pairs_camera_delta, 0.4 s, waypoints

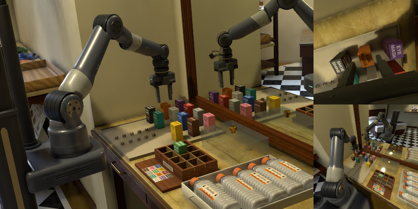R 36 -27 2002, 10 95 31, 90 -22 37, 51. Base. Camera 700, -10 -95 -31

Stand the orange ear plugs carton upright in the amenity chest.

position x=+4 y=+29 z=+9 rotation rx=-0.1 ry=+0.0 rz=+0.1 | base forward=+0 left=+0 turn_left=+0.0
